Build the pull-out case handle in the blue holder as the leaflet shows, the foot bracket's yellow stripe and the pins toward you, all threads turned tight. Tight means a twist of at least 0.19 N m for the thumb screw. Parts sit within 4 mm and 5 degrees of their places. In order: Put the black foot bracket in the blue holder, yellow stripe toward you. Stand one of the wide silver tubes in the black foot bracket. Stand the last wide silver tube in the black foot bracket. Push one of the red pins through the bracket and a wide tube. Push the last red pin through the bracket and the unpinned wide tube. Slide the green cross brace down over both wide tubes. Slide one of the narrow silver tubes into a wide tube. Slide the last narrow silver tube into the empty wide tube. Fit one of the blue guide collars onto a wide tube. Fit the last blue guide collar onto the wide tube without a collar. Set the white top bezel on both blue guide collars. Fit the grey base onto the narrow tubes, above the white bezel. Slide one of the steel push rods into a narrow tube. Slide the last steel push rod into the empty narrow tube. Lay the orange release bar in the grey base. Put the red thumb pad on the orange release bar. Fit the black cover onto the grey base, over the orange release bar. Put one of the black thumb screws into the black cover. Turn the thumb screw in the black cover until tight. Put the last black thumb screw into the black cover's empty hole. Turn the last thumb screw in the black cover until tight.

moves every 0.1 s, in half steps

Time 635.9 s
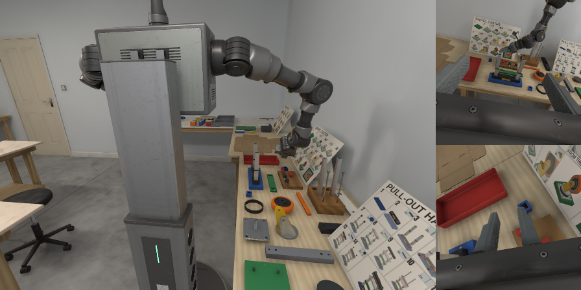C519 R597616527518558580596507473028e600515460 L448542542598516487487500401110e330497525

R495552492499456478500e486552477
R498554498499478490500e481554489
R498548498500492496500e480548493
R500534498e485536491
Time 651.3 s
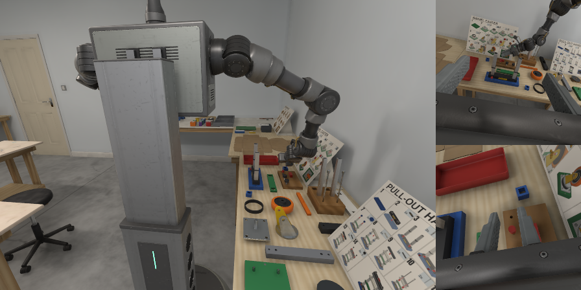C519 R596624517510557581599500488028e598524444 L447543536598516487487500401110e329497519

R494538500
R496520500500500500500
hold
hold
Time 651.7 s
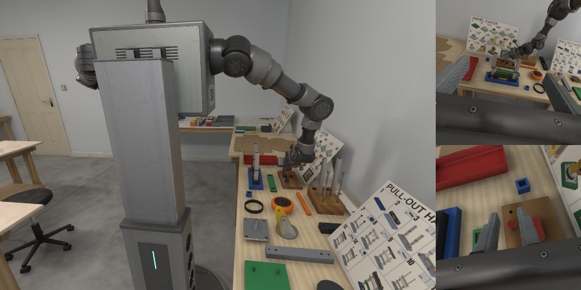C519 R595629517510557582599500488028e595529445 L447543536598516487487500401110e329497519

hold
R500522500
R500542502
R498542502
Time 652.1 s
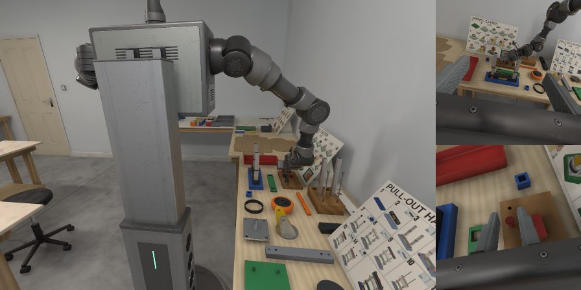C519 R595634517510557582599500488028e592533446 L447543536598516487487500401110e329497519

R498530500
R500516498
hold
hold
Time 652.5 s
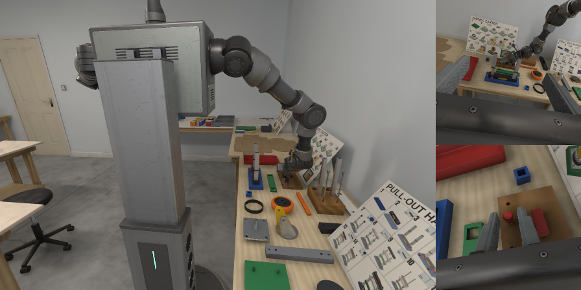C519 R595637517510557582599500488028e590537447 L447543536598516487487500401110e329497519

R498500500500500500472
hold
R500500500
hold
